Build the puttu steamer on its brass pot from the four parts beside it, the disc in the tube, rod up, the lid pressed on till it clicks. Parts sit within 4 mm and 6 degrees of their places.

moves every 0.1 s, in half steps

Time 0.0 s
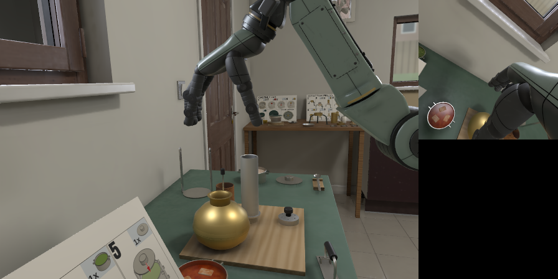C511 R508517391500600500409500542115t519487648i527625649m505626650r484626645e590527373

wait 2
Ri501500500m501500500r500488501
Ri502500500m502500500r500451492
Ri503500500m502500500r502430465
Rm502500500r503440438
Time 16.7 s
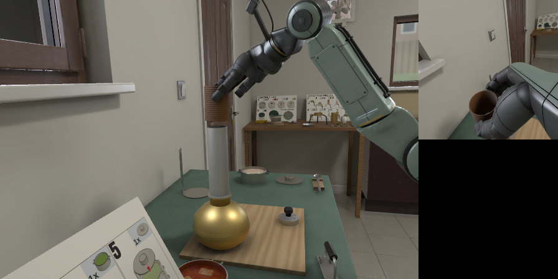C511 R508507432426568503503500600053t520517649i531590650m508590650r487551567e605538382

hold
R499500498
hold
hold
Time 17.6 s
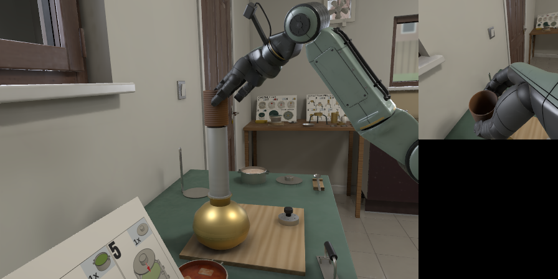C511 R508510432428569503504500600053t520517649i531590650m508590650r487551567e605538381

R500510500
R500508500
R502508499
R502508499
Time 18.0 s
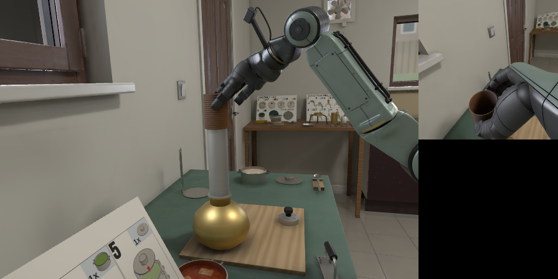C511 R508512432428569503504500600053t520517649i531590650m508590650r487551567e606539380

R500506500
hold
hold
hold
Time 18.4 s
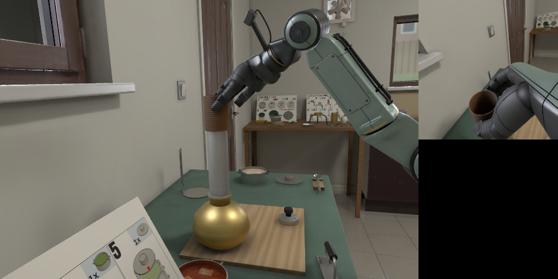C511 R508513432428569503504500600053t520517649i531590650m508590650r487551567e606539380

R500522500
R500548500
R500572500
R502584499
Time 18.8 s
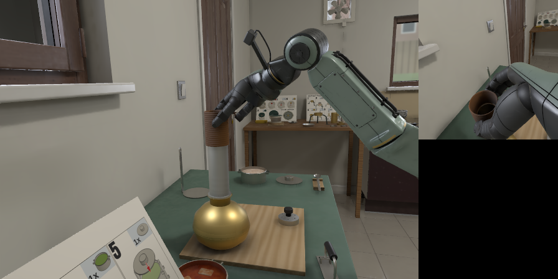C511 R508524432428569503504500600053t520517649i531590650m508590650r487551567e611543379

R502590499
R500588500
R500582500
R503572500
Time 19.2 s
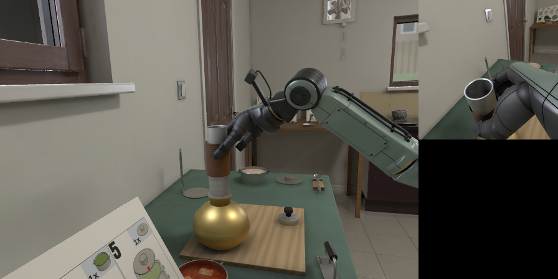C511 R508543432428569503504500600053t520517649i531590650m508590650r487551567e621549375

R503560500
R500550500
R500538500
R500526500
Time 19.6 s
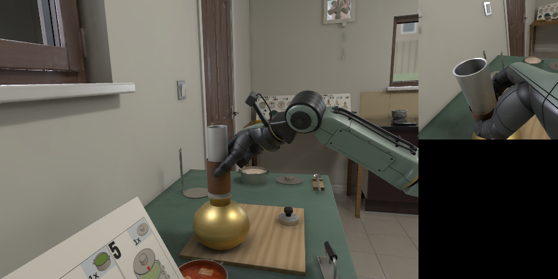C511 R508553432428569503504500600053t520517649i531590650m508590650r487551567e625551374

R502514499
hold
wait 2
Rt501515498i500492499m499492498
Rt500505500i500497500m500497500
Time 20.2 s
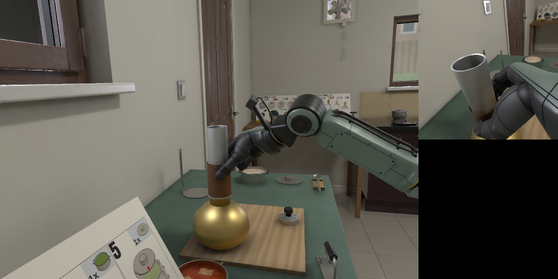C511 R508554432428569503504500600054t520517649i531590650m508590650r487551567e626552373

Rt500499500i500501500m500501500
hold
Ri500501500m500501500
Rt500499500i500501500m500501500
Rt500498500i500503500m500503500
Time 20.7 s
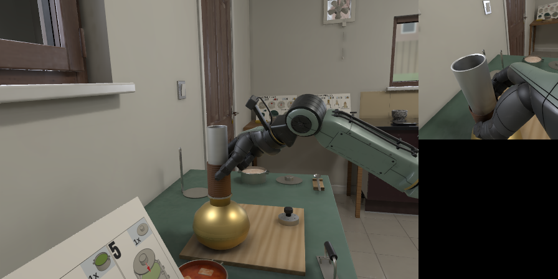C511 R508554432428569503504500600058t519515649i531592650m508592650r487551567e626552373

Rt500494500i500509500m500508500r500499504
Rt500492500i500511500m500510500r500497507
Rt500491500i500512500m500511500r500497508
Rm500508500r500499507
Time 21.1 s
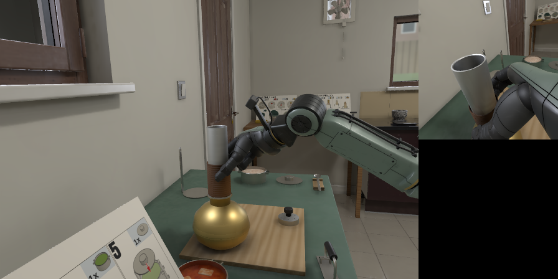C511 R508554432428569503504500600079t519506649i531605650m508604650r487548575e626552373

Rt500498500r500500505
Rr500500504
R513496500
R526492500
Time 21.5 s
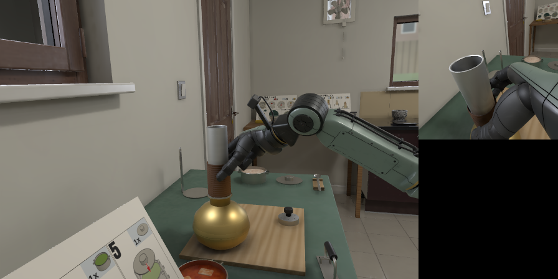C511 R510554432428569503504500600083t519505649i531607650m508607650r487548580e627552373

R540488499
R550484499
R544488498
R530492499
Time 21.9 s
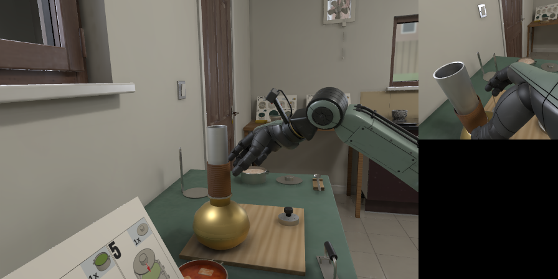C511 R519551432428569503504500600083t519505649i531607650m508607650r487548580e633555372

R514496499
hold
R500500500
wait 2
Rt500498500i498503500m500494498
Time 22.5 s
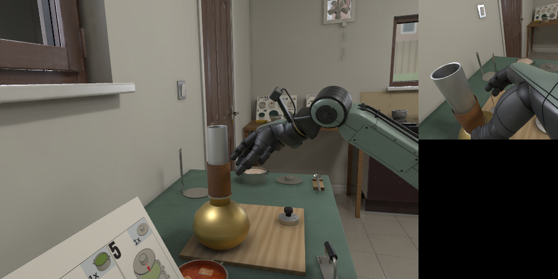C511 R521551431428569503504500600083t519505649i531607650m508607650r487548580e635555372

Rt500493500i495509500m498473489
Rt500486500i493515500m498455468
Rt500485499i492514499m500455452
Rt500489498i493508498m503474454
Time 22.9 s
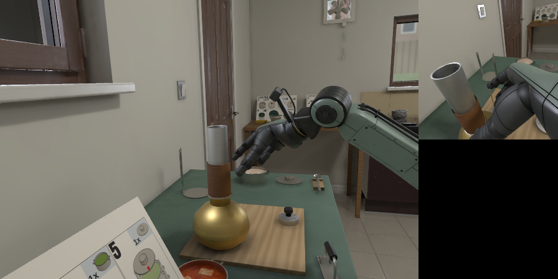C511 R521551431428569503504500600081t519492649i524622650m506561618r487548580e635555372

hold
hold
Rm500500496
R502500503t500507501i500499500
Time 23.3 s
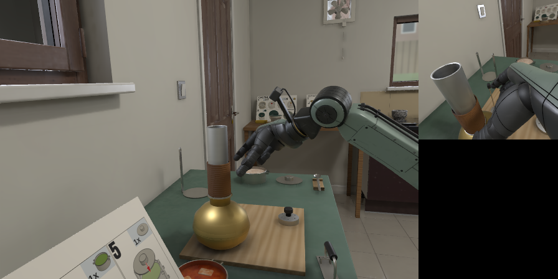C511 R521551431428569503504500600083t519487647i520625648m508553591r487548580e635555372

R512502521500502500500t500510501i500495501
R520506545500506500500t500512501i500493501
R516510569500512500500t500511500i500491501
R503514584500514500500t500511500i500490500
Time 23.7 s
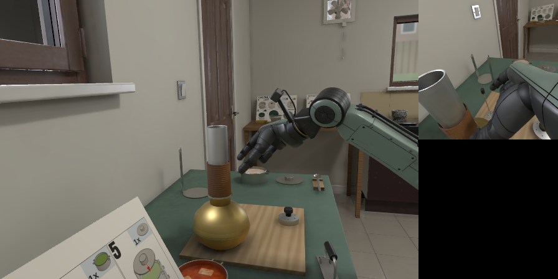C511 R524552441428569506508500600066t519500649i520617650m508553589r487548580e635555374

R496512585500514500500t500511500i500490500
R493508575501514502500t500511500i500490500
R491506556501510502500t500511500i500490500
R490508536500506500500t500511500i500489500
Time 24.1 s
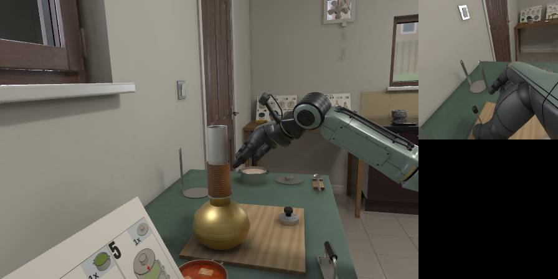C511 R522554457428568512517500599046t519514648i520604650m508553589r487548580e630552380

R494506518502504499500t500503500i500489500
R497504505t500502500i500495500
Rt500502500i500495500
Ri500496500
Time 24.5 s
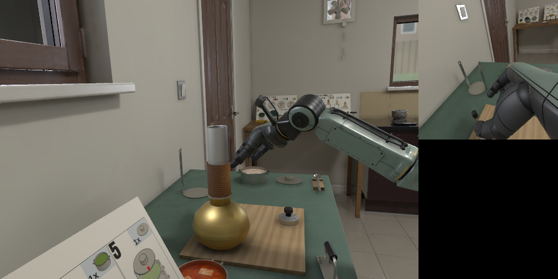C511 R521555460429569514519500598036t519519649i520594650m508553589r487548580e628551381

Rt500501500i500498500
Rt501507499i501492499m500500498r500500498
R497502500t500501500i499498500m500500501r500501500
R485514504t500504500i500495500m500500501r500500501
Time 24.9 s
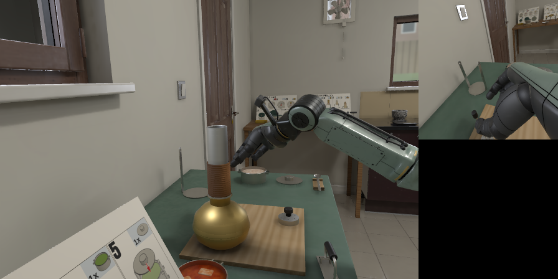C511 R521556460429569514519500598027t520524648i520588649m508553588r487548579e628551381

R474526505t500505501i500495501r500500501
R467532506t500509500i501490500
R467532506t500511500i501489500
R475524504t500511500i501489500
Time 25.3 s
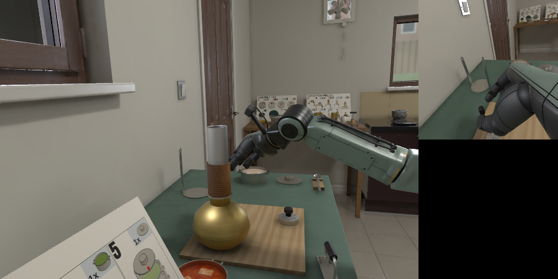C511 R514562461429569514519500598016t520531649i521580650m508553590r487548580e624549382

R487514503t500510500i501489500
R496506501t500509500i500495500
Rt500503500i500495500
Rt500499500i500499500
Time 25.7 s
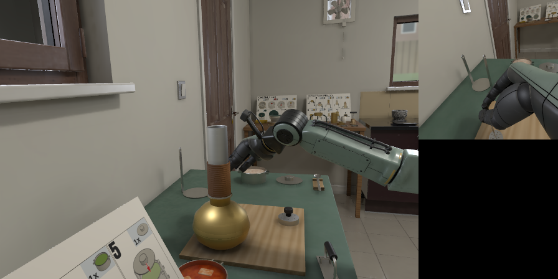C511 R512564461429569514519500598002t520541649i521571650m508553590r487548580e623549383

Rt500503498i501493498m500500499r500500499
Rt501509497i502490497m500499496r500500496
Rt501513496i502489496
Rm500500496r500500496
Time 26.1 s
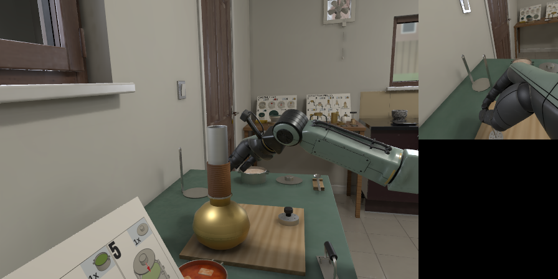C511 R512564461429569514519500598000t519541648i522568650m508552587r487548577e623549382

Ri501489496m500500496r500500497
Rm500500496r500500497
Rt502512497m500500496r500500497
R500494500m500500496r500501497
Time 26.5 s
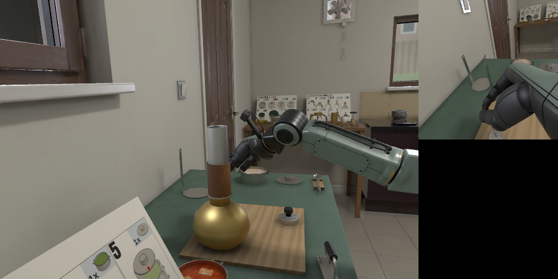C511 R512564461429569514519500598000t519541648i522568650m508552582r487548573e623549382

R500472500
R500446500m500500496r500501497
R502422499500500503500
R504406499501500504500
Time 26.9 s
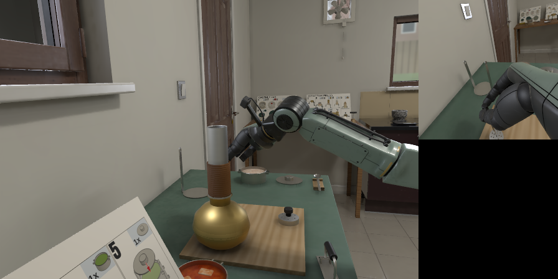C511 R512553461428568514519500598000t519542648i522568650m508553578r487550569e621548384

R504400499501500504500m500501498r500501498
R504396499499498506500
R505396496501498507500
R503396495502500506500
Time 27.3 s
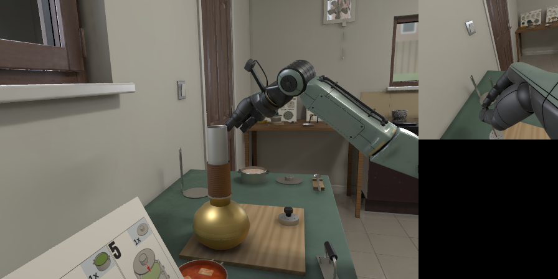C511 R513530461425565514518500598000t519542648i522568650m508554576r487551567e616544387

R503396490502500506500
R503396488501498507500
R502400480501498507500
R501400476501498507500
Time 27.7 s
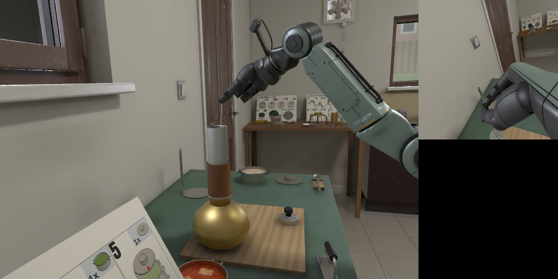C511 R514507458422560514518500598000t519542648i522568650m508554576r487551567e609538390

R501402466501498507500
R501408456502498506500
R500418442502500506500
R499432427501500504500
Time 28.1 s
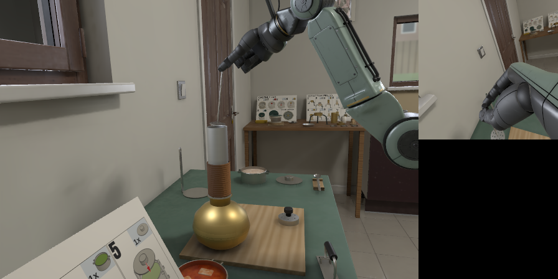C511 R514487448418556514517500599000t519542648i522568650m508554576r487551567e600531390

R499460422501500504500
R497488426501498504500
R498510446
R500520467
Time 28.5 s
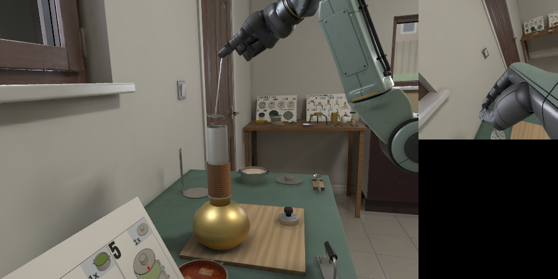C511 R514482433417554514516500599000t519542648i522568650m508554576r487551567e597532382

R499516486
R498508494498500501500
hold
hold
